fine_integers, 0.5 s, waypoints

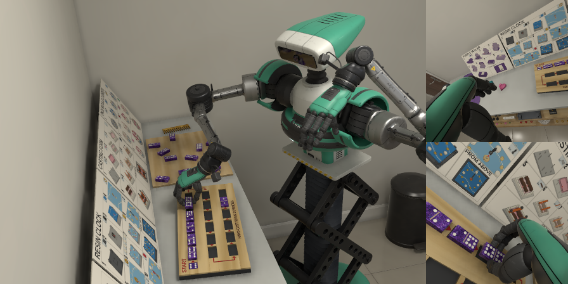R 508 -119 47, 1 -14 -99, 88 -47 8, 21, tips 15 29 124, 23 65 125, 6 64 125, -10 43 56, -22 42 51. L 340 332 419, 3 -1 -100, -100 -1 -3, 96, tips 15 12 123, 21 -106 124, 4 -106 125, -13 -107 122, -28 -104 102. Base. Camera 1133 1118 992, -46 -76 -46, -84 54 -7
50847,-11909,4733,25902,15384,-902,2063,1496,2873,12387,2320,6463,12514,619,6409,12486,-999,4284,5600,-2172,4172,5107,34043,33192,41867,-22201,21985,-393,9600,1509,1200,12308,2107,-10566,12423,400,-10620,12530,-1252,-10689,12154,-2812,-10438,10221,0,0,0

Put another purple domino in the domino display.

50826,-11814,4190,25691,15720,-878,586,1583,4773,11786,2229,5546,12217,545,5466,12086,-1030,4238,5622,-2112,4104,5117,34015,33192,41875,-22201,21984,-394,9600,1509,1200,12309,2107,-10566,12423,400,-10620,12530,-1252,-10689,12155,-2812,-10438,10221,6,3,-1
